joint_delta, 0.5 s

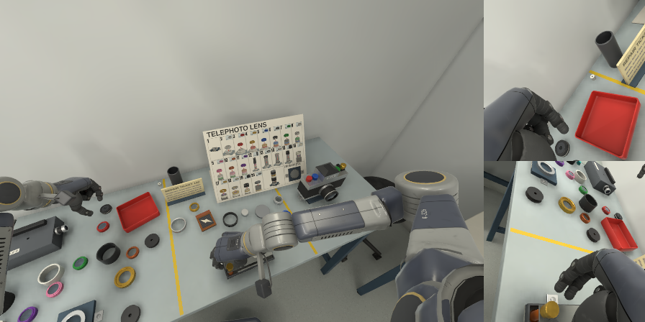R joints 38 72 -120 117 48 -38 17, 303 6 93, 0 0 -100, 22 98 0, 31, tips 15 24 124, 24 70 126, 7 70 125, -10 40 66, -21 39 59. L joints 77 47 -58 96 54 -82 -13, 482 398 193, 0 0 -100, -99 17 0, 21, tips 15 -22 125, 15 -72 126, 6 -44 74, -10 -40 66, -21 -39 60. Torso joints 688. Base. Camera 114 -8 702, 70 -8 -71, -11 -99 0

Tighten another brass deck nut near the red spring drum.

R454491582429504449581501t500500500i500500500m500500500r500500500l500500500 L500500500499500501500501t500500500i500500500m500500500r500500500l500500500 B500500500
